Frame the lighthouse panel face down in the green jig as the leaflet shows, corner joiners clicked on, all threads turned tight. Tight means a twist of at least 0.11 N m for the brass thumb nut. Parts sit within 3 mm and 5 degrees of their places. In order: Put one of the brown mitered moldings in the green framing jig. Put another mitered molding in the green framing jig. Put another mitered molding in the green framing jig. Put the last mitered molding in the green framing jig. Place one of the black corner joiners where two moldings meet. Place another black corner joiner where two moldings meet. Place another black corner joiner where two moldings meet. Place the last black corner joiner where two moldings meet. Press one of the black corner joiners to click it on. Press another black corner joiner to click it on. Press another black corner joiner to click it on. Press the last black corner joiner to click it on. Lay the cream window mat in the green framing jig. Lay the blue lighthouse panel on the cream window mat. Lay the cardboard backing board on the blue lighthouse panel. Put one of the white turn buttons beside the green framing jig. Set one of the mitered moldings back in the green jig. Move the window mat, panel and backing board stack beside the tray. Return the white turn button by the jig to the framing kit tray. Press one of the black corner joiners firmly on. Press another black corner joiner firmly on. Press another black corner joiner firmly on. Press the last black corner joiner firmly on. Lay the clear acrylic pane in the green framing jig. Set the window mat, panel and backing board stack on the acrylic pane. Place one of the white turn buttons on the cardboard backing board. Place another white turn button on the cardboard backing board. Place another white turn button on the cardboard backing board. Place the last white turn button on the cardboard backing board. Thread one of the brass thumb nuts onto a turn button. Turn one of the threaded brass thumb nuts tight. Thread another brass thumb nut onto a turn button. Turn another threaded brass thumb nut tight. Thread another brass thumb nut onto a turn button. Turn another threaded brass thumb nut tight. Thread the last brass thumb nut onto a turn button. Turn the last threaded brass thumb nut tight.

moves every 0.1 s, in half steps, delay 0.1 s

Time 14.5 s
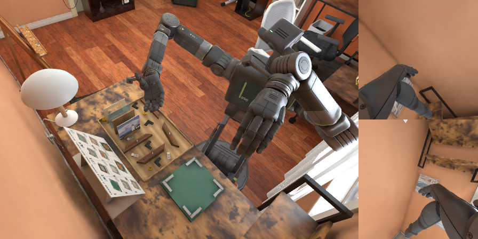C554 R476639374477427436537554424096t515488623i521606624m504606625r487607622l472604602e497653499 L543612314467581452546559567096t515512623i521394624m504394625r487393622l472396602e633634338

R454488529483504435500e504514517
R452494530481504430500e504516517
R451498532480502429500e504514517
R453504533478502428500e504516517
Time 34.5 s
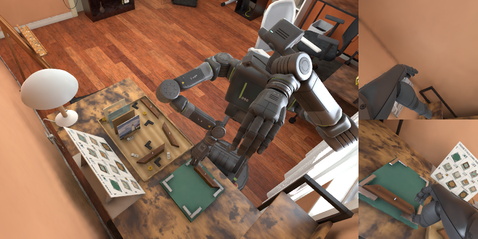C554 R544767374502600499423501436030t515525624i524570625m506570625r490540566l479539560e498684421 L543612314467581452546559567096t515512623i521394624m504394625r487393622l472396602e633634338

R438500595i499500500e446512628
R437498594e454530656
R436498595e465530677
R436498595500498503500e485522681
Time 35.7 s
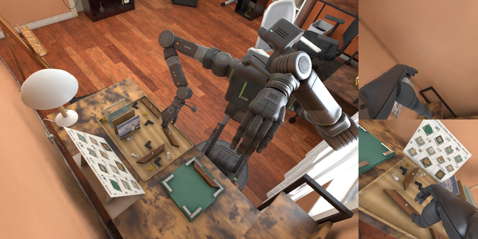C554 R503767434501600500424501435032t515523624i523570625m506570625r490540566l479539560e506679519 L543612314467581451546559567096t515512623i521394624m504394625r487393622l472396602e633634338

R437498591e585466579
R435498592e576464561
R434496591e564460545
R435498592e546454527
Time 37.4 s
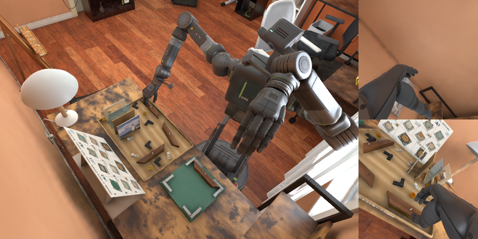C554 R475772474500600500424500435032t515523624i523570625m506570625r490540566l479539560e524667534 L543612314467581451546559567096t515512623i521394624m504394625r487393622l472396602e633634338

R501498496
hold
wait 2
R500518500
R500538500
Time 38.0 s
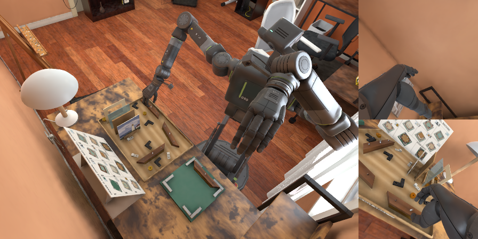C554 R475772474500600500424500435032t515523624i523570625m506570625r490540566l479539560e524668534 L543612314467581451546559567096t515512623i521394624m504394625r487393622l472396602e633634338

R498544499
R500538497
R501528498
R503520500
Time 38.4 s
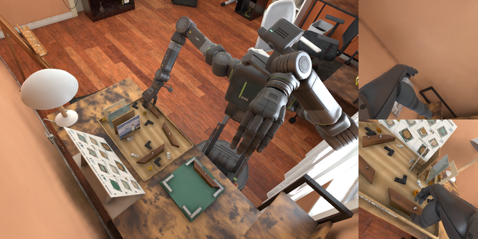C554 R474781474501600500424500435032t515523624i523570625m506570625r490540566l479539560e523676534 L543612314467581451546559567096t515512623i521394624m504394625r487393622l472396602e633634338

hold
R501502498
hold
Rt500504500i500496500m500496500
hold
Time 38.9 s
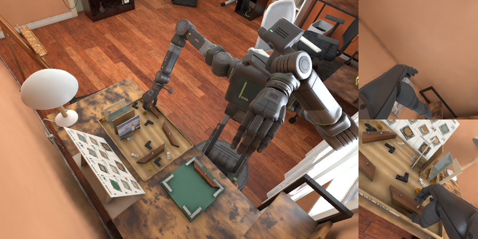C554 R474783474500600500424500435031t515524624i523570625m506570625r490540566l479539560e523678534 L543612314467581451546559567096t515512623i521394624m504394625r487393622l472396602e633634338

Rt500504500i500495500m500496500
Rt500499500i500495500m500496500
Rt500503499i500499499m500499499r500500499
Rt501509498i500498499m500498499r500500497l500500498
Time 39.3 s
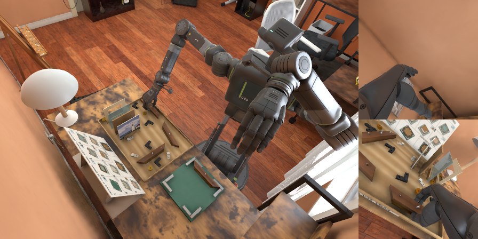C554 R474783474500600500424500435026t515525624i523566626m506566625r490540566l479539560e523678534 L543612314467581451546559567096t515512623i521394624m504394625r487393622l472396602e633634338

Rt501514497i500497499m500497499
Rt501511498m500496499r500500497l501500497
Ri499494498m500495498r500500497
Rt501510498m500494498l501500498
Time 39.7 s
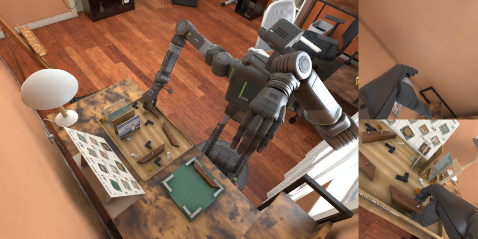C554 R474783474500600500424500435024t515528624i524567625m506567625r490540563l479539557e523678534 L543612314467581451546559567096t515512623i521394624m504394625r487393622l472396602e633634338

Rr500500497l500500498
Ri499495499l500500498
Rt501511497r500500497l500500498
R501492498
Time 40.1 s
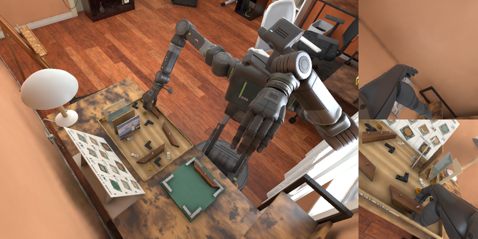C554 R474783474500600500424500435024t515527624i523566625m506566625r491540560l479540554e523678534 L543612314467581451546559567096t515512623i521394624m504394625r487393622l472396602e633634338

R503468497r499501498l500501498
R504444490
R513442464
R524458433r500501499l500501499
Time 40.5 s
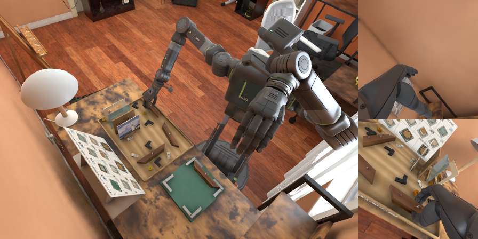C554 R475776473500600500424500435024t515528624i523566625m506566625r490541557l479540552e523671533 L543612314467581451546559567096t515512623i521394624m504394625r487393622l472396602e633634338

R533478404
R535492393
R537496384r500501499
R539498385
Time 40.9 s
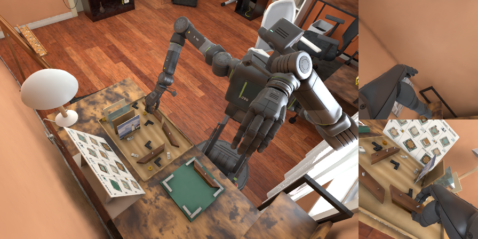C554 R480773457500600500424500435024t515528624i523566625m506566625r490542557l478541551e518675530 L543612314467581451546559567096t515512623i521394624m504394625r487393622l472396602e633634338

R540498384
R539496385
R540496384
R539498385
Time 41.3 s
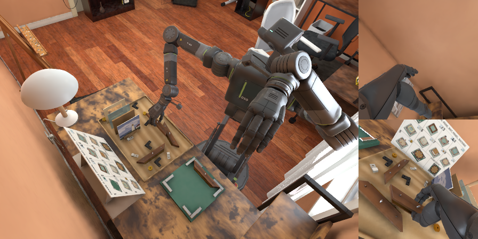C554 R488772431500600500424500435024t515528624i523566625m506566625r490542556l478541551e499682511 L543612314467581451546559567096t515512623i521394624m504394625r487393622l472396602e633634338

R540498387
R540498387
R540498387
R540496387
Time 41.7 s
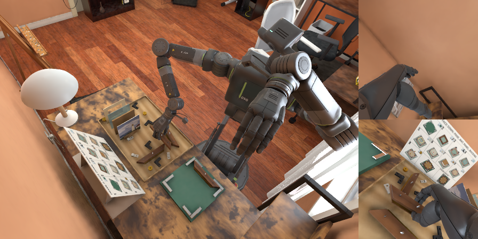C554 R496773408500600500424500435024t515528624i523566625m506566625r490542556l478541551e488686485 L543612314467581451546559567096t515512623i521394624m504394625r487393622l472396602e633634338

R539496388
R539496388500502500500
R540496387e503514372
R542496385e511510374
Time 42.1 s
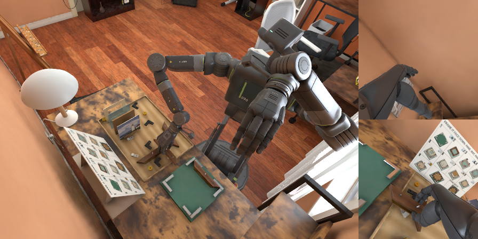C554 R503773385500600500423501436024t515528624i523566625m506566625r490542556l478541551e486690459 L543612314467581451546559567096t515512623i521394624m504394625r487393622l472396602e633634338

R540496387e520510382
R540496387e529512387
R539496388e537512394
R541496390e543512399
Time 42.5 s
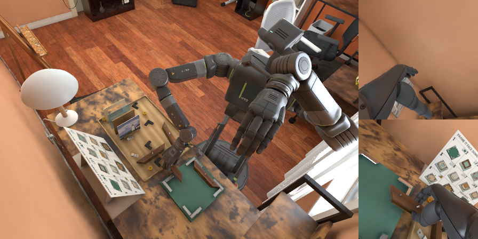C554 R511773362500600500423501436024t515528624i523566625m506566625r490542556l478541551e491692436 L543612314467581452546559567096t515512623i521394624m504394625r487393622l472396602e633634339

R540496387e550512400
R541498390e556514405
R536496401e555510418
R530496420
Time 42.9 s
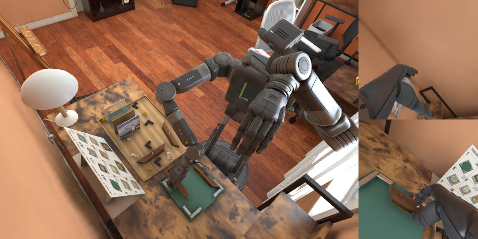C554 R519773339500600501423501436024t515528624i523566625m506566625r490542556l478541551e502695417 L543612314467581452546559567096t515512623i521394624m504394625r487393622l472396602e633634338

R518496452
R507496482
hold
hold
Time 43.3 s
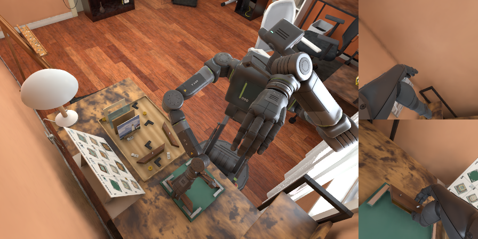C554 R522772331500600500423500436024t515528624i523566625m506566625r490542556l478541551e506695413 L543612314467581452546559567096t515512623i521394624m504394625r487393622l472396602e633634338

hold
hold
hold
hold
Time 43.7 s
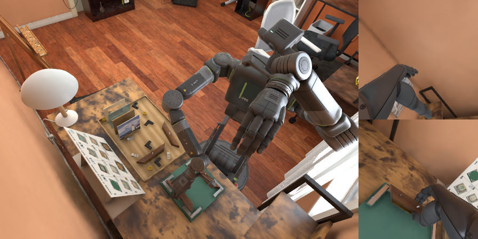C554 R521772331500600500423500436024t515528624i523566625m506566625r490542556l478541551e506695413 L543612314467581452546559567096t515512623i521394624m504394625r487393622l472396602e633634338

R502498504
hold
hold
hold
R502504501500498497500
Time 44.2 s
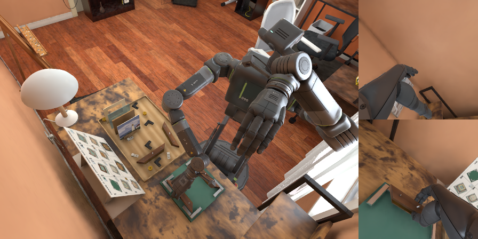C554 R522773331500600500423500436024t515528624i523566625m506566625r490542556l478541551e506695413 L543612314467581452546559567096t515512623i521394624m504394625r487393622l472396602e633634338

R502510501501498496500
R502516501
R502520501
R503524503
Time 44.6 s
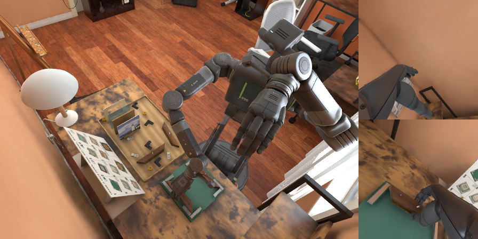C554 R522776331502600501424502435024t515528624i523566625m506566625r490542556l478541551e506697413 L543612314467581452546559567096t515512623i521394624m504394625r487393622l472396602e633634338

R503522503
R502512501
R502504501
hold
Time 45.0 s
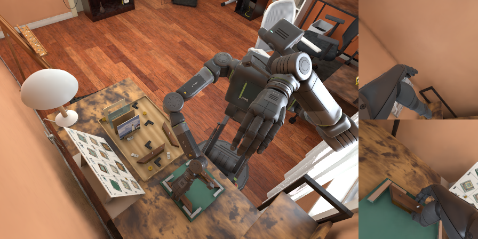C554 R522779331502600501424502435024t515528624i523566625m506566625r490542556l478541551e507700413 L543612314467581452546559567096t515512623i521394624m504394625r487393622l472396602e633634338

hold
Rt500505499i500497500m500497499
Rt500499500i500499500m500499500
Ri500501500m500501500
Rt500499500i500502500m500502500
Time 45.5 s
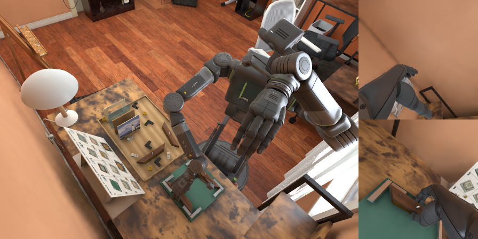C554 R522779331502600501424502435026t515526624i523567625m506567625r490542556l478541551e507700413 L543612314467581452546559567096t515512623i521394624m504394625r487393622l472396602e633634338

Rt500499500i500503500m500503500
Rt500498500i500503500m500503500
Rt500497500i500503500m500503500
Rt500497500m500503500r500498502l500499502
Rr500498506l500499503
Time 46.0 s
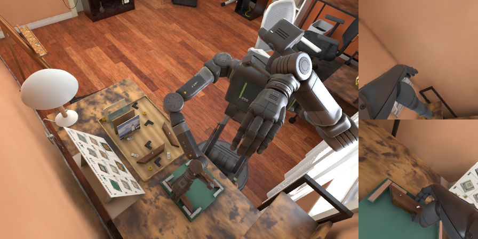C554 R522779331502600501424502435032t515523624i523571625m506571625r490542556l478541551e507700413 L543612314467581452546559567096t515512623i521394624m504394625r487393622l472396602e633634338

Ri500501500
Rt500499500l501499505
Rr500500502
Rr500500502l501499504
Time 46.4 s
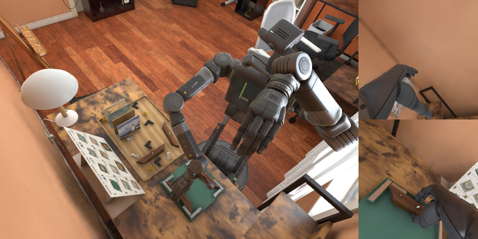C554 R522779331502600501424502435035t515522624i523572626m506572625r490540562l479540556e507700413 L543612314467581452546559567096t515512623i521394624m504394625r487393622l472396602e633634338

Rr500500502l500500502
Rr500500502
R502492501r500500502l500500501
R502462501500498500500
R498432506500496500500t500499500i500501500m500501500e481458510
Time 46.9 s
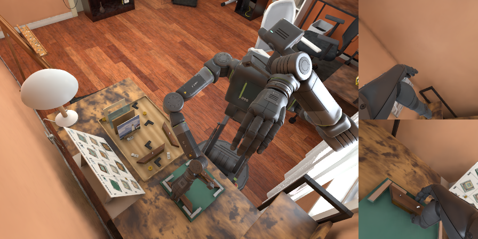C554 R522779331502600501424502435036t515521624i524572626m506572625r490540565l479539559e506698413 L543612314467581452546559567096t515512623i521394624m504394625r487393622l472396602e633634338

R487432521500484500500e465450528
R474452539500472500500
R467478550500464500500
R465488552499462502500
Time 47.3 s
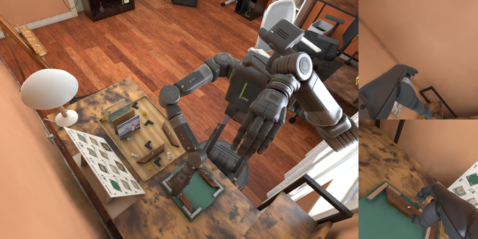C554 R520768335502600501431502428037t515521624i524573626m506573625r490540566l479539560e500691419 L543612314467581452546559567096t515512623i521394624m504394625r487393622l472396602e633634338

R467496553500460500500
R468498552500460500500
R468498552500460500500e469480569
R468498552497460500500e473476567
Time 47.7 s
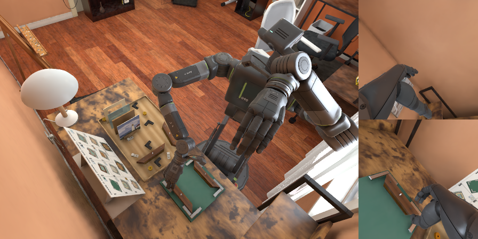C554 R512767345501600501453502412037t515521624i524573626m506573625r490540566l479539560e492688433 L543612314467581452546559567096t515512623i521394624m504394625r487393622l472396602e633634338

R465498552500462500500e478474565
R467500553500462500500e483476559
R468498552500460500500
R468498552500460500500
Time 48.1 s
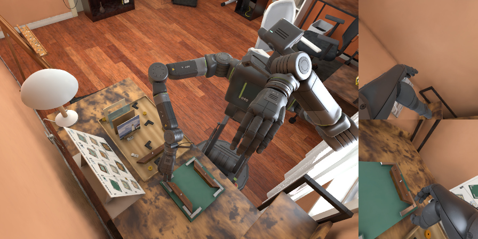C554 R505767357501600501482501402037t515521624i524573626m506573625r490540566l479539560e487682449 L543612314467581452546559567096t515512623i521394624m504394625r487393622l472396602e633634338

R467496550500462500500e492476546
R467496550499462502500e493488550
R467498550499462502500e495504551
R468498549499462502500e497520556
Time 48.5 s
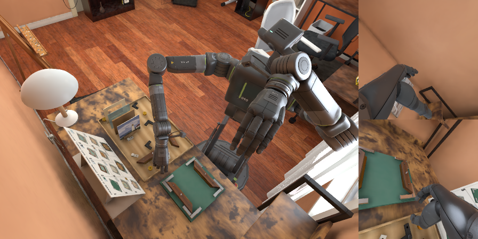C554 R498767366501600501505501400037t515521624i524573626m506573625r490540566l479539560e485679456 L543612314467581452546559567096t515512623i521394624m504394625r487393622l472396602e633634338

R469500550500460500500
R468498552500460500500
R468496552500460500500
R468496552499458502500
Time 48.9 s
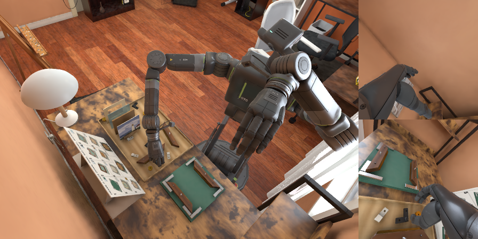C554 R491767377500600500534500406037t515521624i524573626m506573625r490540566l479539560e485685469 L543612314467581452546559567096t515512623i521394624m504394625r487393622l472396602e633634338

R468498552499458502500
R468500549499460502500
R477518538500470500500
R486536525500480500500e501514490
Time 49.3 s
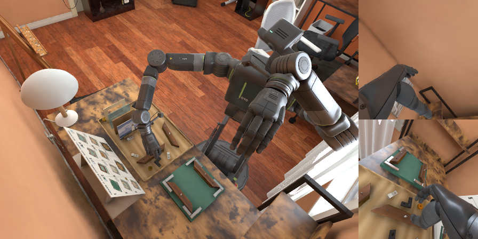C554 R485767386500600500556500417037t515521624i524573626m506573625r490540566l479539560e486688473 L543612314467581451546559567096t515512623i521394624m504394625r487393622l472396602e633634338

R495532512502490501500
hold
hold
R504496501500500500500
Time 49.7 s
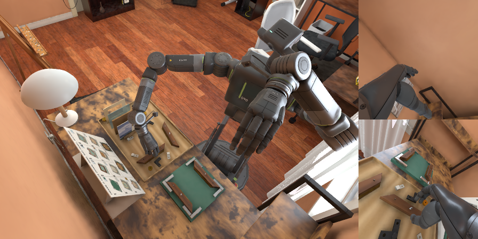C554 R482773390500600500564500423037t515521624i524573626m506573625r490540566l479539560e486690471 L543612314467581452546559567096t515512623i521394624m504394625r487393622l472396602e633634338

hold
hold
hold
hold
hold
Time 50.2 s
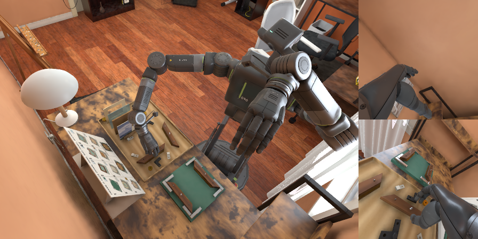C554 R483773390500600500564500423037t515521624i524573626m506573625r490540566l479539560e486690472 L543612314467581452546559567096t515512623i521394624m504394625r487393622l472396602e633634338

hold
R506516500
R506536500
R506544500
R503536500
R503526500
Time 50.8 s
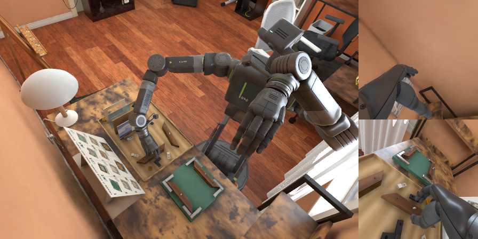C554 R483779389500600500564500423037t515521624i524573626m506573625r490540566l479539560e486694469 L543612314467581452546559567096t515512623i521394624m504394625r487393622l472396602e633634338

R502518501
R502508501
hold
hold
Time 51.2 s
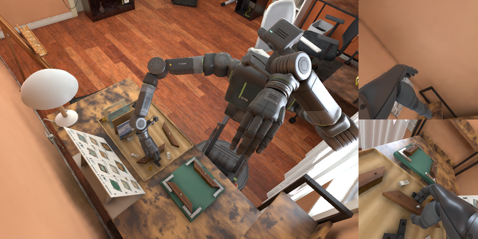C554 R483783390500600500564500423037t515521624i524573626m506573625r490540566l479539560e487695468 L543612314467581452546559567096t515512623i521394624m504394625r487393622l472396602e633634338

Rt500503500i500497500m500497500
Rt500505500i500495500m500495500
Ri500495500m500495500
Rt500504500i500494500m500495500
Rt500504500i500494500m500499500
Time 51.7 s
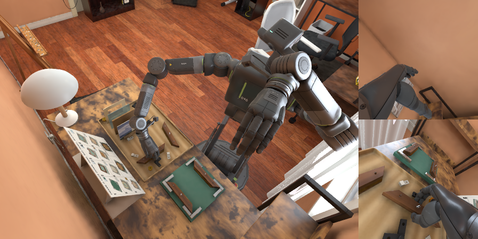C554 R483783389500600500564500423028t515525624i524568626m506569625r490540566l479539560e487695468 L543612314467581451546559567096t515512623i521394624m504394625r487393622l472396602e633634338

Rt500499500i500494500m500501500
Rt500503499i500498499m500498499
Rt501508498i499497498m500496498r500500499l500500498
Rt501513497i499496498m500494498r500500497
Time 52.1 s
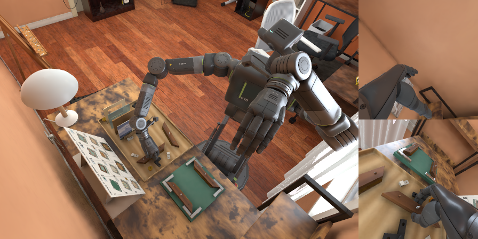C554 R483783390500600500564500423026t515525624i524565626m506567625r490540566l479539560e487695468 L543612314467581451546559567096t515512623i521394624m504394625r487393622l472396602e633634338

Ri499494499l501500497
Rr500500497
Rr500500497l501501497
Ri499494498r500500497
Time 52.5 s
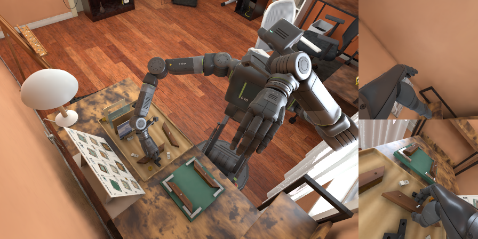C554 R483783390500600500564500423024t515527624i524565626m507566624r490540562l479539556e487695469 L543612314467581452546559567096t515512623i521394624m504394625r487393622l472396602e633634338

Rr500500497l500500498
Rr500501497l500500498
hold
R503482500t502510498r500501498l500501498
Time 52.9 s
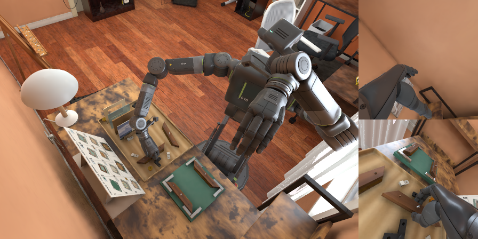C554 R483783390500600500564500423024t515527624i523566625m507566624r491541558l479540553e487695468 L543612314467581452546559567096t515512623i521394624m504394625r487393622l472396602e633634338

R503456500
R516440490
R539444476r499501499l500501499e496470499
R565462459
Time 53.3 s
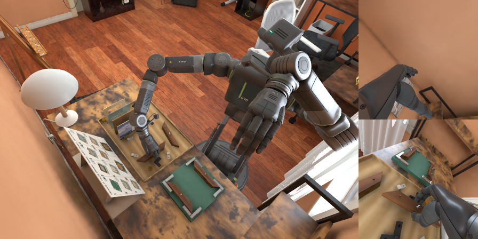C554 R485775388500600500564500423024t515527624i523566625m507566624r491541557l479541552e486692471 L543612314467581451546559567096t515512623i521394624m504394625r487393622l472396602e633634338

R584480446
R596492438
R599496435e500492439
R598496437500502500500e503488433
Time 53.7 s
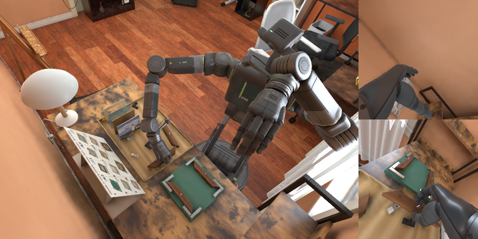C554 R504772376500600500564500423024t515527624i523566625m507566624r490542556l478542551e486689461 L543612314467581452546559567096t515512623i521394624m504394625r487393622l472396602e633634338

R598496437e506488426
R592496443e510490424
R582496449
R560496465
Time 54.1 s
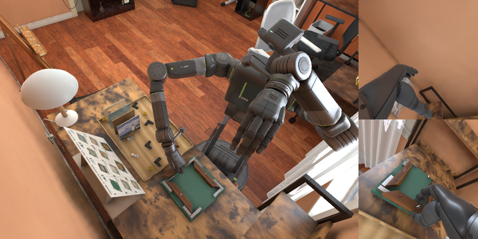C554 R519772365500600501563501422024t515527624i523566625m507566624r490542556l478542551e487687450 L543612314467581452546559567096t515512623i521394624m504394625r487393622l472396602e633634338

R531496482498502499500
R508498497
hold
hold
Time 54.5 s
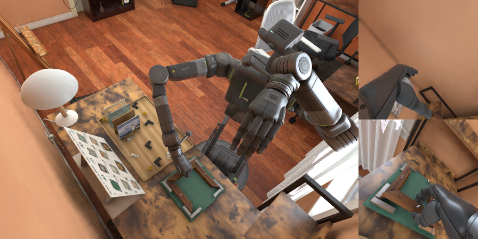C554 R525772361500600500562500422024t515527624i523566625m507566624r490542556l478542551e488686443 L543612314467581452546559567096t515512623i521394624m504394625r487393622l472396602e633634338

hold
hold
R502506501500498503500
R502516501
R502522501
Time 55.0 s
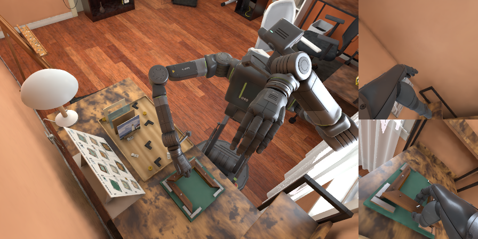C554 R525773361499600500563500422024t515527624i523566625m507566624r490542556l478542551e488687443 L543612314467581451546559567096t515512623i521394624m504394625r487393622l472396602e633634338

R502520501500498500500
R502522501
R503522500
R501512498
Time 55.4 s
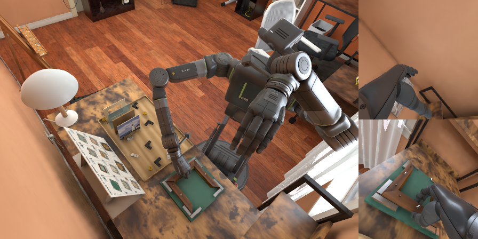C554 R525777362500600500564501423024t515527624i523566625m507566624r490542556l478542551e489690443 L543612314467581452546559567096t515512623i521394624m504394625r487393622l472396602e633634338

hold
R502498501
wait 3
Rt500507498i500495498m500497499r500501500
Rt500502500i500498500m500499500
Rt500499500i500501500m500501500r500499500
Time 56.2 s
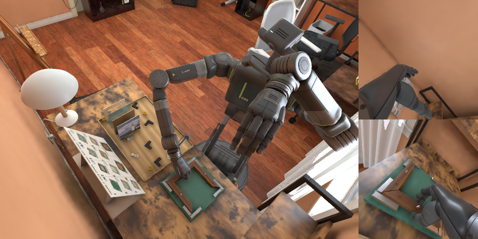C554 R525779361500600500564500423026t515525624i524567626m507567625r490542556l478542551e489691442 L543612314467581452546559567096t515512623i521394624m504394625r487393622l472396602e633634338

Rt500499500i500502500m500502500r500499500
Rt500498500i500502500m500502500
Rt500498500i500503500m500503500
Rt500497500i500504500m500504500
Rm500504500
Ri500502500m500502500r500499502l500499501
